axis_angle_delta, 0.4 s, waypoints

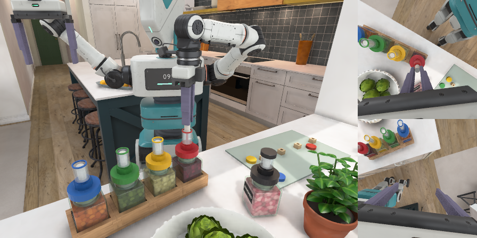R 342 -378 408, 0 0 -100, 0 -100 0, 128. L 481 37 244, 0 0 -100, -89 46 0, 17. Base. Camera 1075 -49 500, -92 9 -39, 10 99 0

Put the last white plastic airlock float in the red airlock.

right position: 0.0 0.0 0.0
left position: 0.0 0.0 -2.3; gripper: 1.1
base: 0.0 0.0 0.0
